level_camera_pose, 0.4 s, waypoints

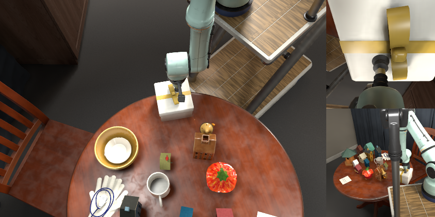R -7 1166 576, 0 100 0, -92 0 -39, 40. Camera 1264, -5 92 39, 100 6 0
R498792394500600500408500461040

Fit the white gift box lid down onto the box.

R498789394500600500407500462040
